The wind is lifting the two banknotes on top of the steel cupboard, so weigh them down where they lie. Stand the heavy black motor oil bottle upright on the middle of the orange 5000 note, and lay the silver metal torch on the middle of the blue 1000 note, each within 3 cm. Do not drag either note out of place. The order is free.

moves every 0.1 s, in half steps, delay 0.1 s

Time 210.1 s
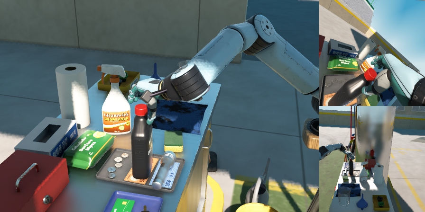C527 R486626494475592531444460572076t515501624i521593626m504593626r487592622l473594607e575581535

R504486500
R506472498
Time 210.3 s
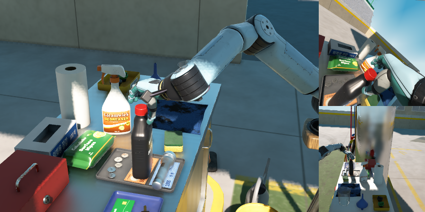C527 R486626494475592531444460572076t515501624i521593626m504593626r487592622l473594607e575581535

R510452492
R514434488
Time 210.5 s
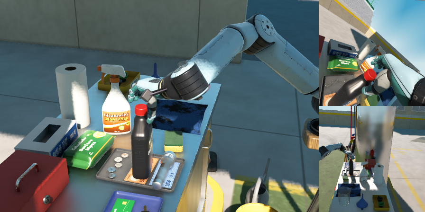C527 R486624494475592531444460572076t515501624i521593626m504593626r487592622l473595607e575580535

R521420477e533470467
R531412471e537466461
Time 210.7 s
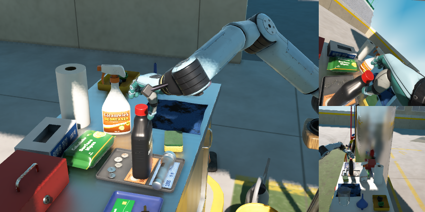C527 R487620493475592531444460572076t515501624i521593626m504593626r487592622l473595607e576579534

R537418463e541466457
R539428463e539470457
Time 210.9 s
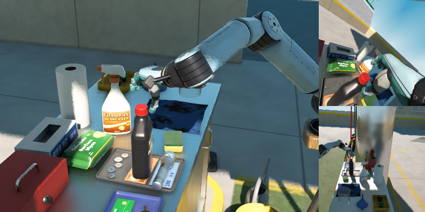C527 R489614491475592531444460572076t515501624i521593626m504593626r487592622l473595607e579577531

R535444465e531478463
R531454471
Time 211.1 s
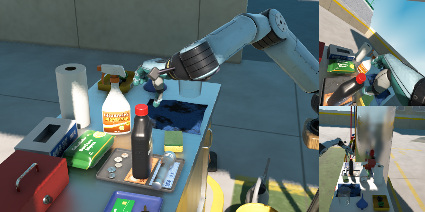C527 R492607487475592531444460572076t515501624i521593626m504593626r487592622l473595607e583573526

R523470479
hold
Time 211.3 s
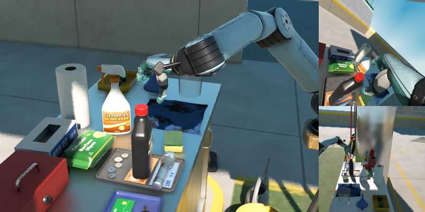C527 R494604485475592531444460572076t515501624i521593626m504593626r487592622l473595607e584573525

hold
hold
